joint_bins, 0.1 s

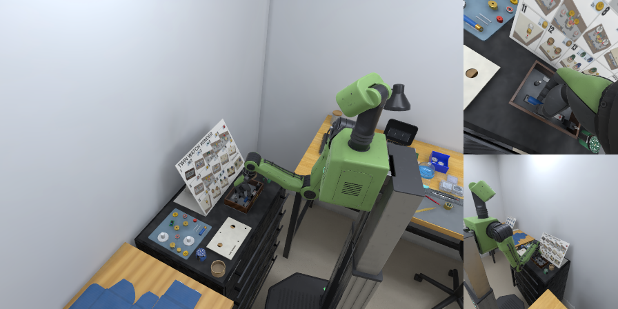R joints 8 2 105 -103 16, 434 -163 934, -42 13 -90, 87 -23 -44, 2, tips 15 35 124, 16 58 126, 6 45 63, -11 43 56. Torso joints 856. Base. Camera 236 908 2147, 19 -73 -66, -96 -26 2

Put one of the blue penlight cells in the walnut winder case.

127 128 125 132 128 0 128 128 128 128 128 128 128 128 128 128 128 128 128 128 128 128
